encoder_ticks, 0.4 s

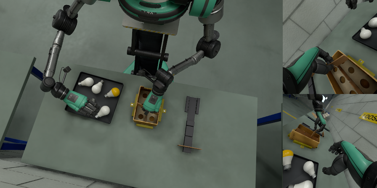R joints 26 42 -20 83 100 -72 -70, 492 -204 1030, 10 36 -93, 24 89 37, 64, tips 15 7 125, 21 86 126, 4 87 125, -12 87 122, -28 89 109. L joints 10 21 -32 117 8 -75 23, 437 68 985, 7 -1 -100, -96 28 -7, 0, tips 15 -41 124, 24 -54 125, 7 -54 125, -10 -43 56, -22 -42 51. Torso joints 418. Base. Camera 651 85 1941, -28 -6 -96, -20 98 -1
2345,2522,1819,2992,3188,1226,1246,64,15,7,125,21,86,126,4,87,125,-12,87,122,-28,89,109,2161,2290,1681,3382,2143,1200,2314,0,15,-41,124,24,-54,125,7,-54,125,-10,-43,56,-22,-42,51,418,0,0,2048

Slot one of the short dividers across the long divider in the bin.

2345,2522,1819,2992,3188,1226,1246,64,15,7,124,21,86,126,4,87,125,-12,87,122,-28,90,109,2160,2290,1679,3371,2143,1204,2312,0,16,-52,120,22,-50,123,6,-49,122,-10,-43,56,-22,-41,52,418,0,0,2048
